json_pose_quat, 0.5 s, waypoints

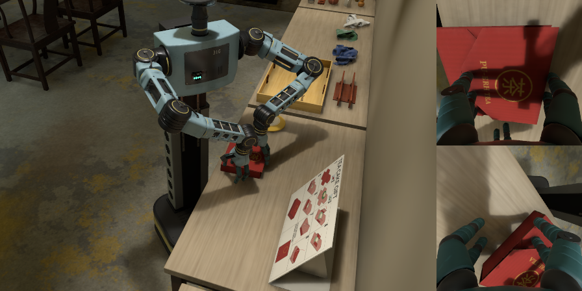R 344 10 41, -22 -7 -97, -98 0 22, 78, tips 19 -47 131, 19 47 131, -19 47 131, -19 -47 131. L 300 130 47, -10 -9 -99, 69 71 -13, 112, tips 19 67 131, 19 -66 131, -19 -66 131, -19 67 130. Base. Camera 1360 -660 1157, -67 39 -63, 48 87 2
{"right": {"position": [0.344, 0.010, 0.041], "rotation": [0.104, 0.707, -0.698, -0.053], "gripper": 0.078, "thumb": [0.019, -0.047, 0.131], "index": [0.019, 0.047, 0.131], "middle": [-0.019, 0.047, 0.131], "ring": [-0.019, -0.047, 0.131]}, "left": {"position": [0.300, 0.130, 0.047], "rotation": [0.027, -0.378, -0.923, 0.061], "gripper": 0.112, "thumb": [0.019, 0.067, 0.131], "index": [0.019, -0.066, 0.131], "middle": [-0.019, -0.066, 0.131], "ring": [-0.019, 0.067, 0.130]}, "base": [0.000, 0.000, 0.000]}

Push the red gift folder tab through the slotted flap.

{"right": {"position": [0.347, 0.009, 0.035], "rotation": [0.099, 0.703, -0.703, -0.037], "gripper": 0.077, "middle": [-0.019, 0.019, 0.130]}, "left": {"position": [0.298, 0.128, 0.047], "rotation": [0.028, -0.378, -0.924, 0.061], "thumb": [0.019, 0.064, 0.132], "middle": [-0.019, -0.065, 0.130], "ring": [-0.019, 0.065, 0.131]}}
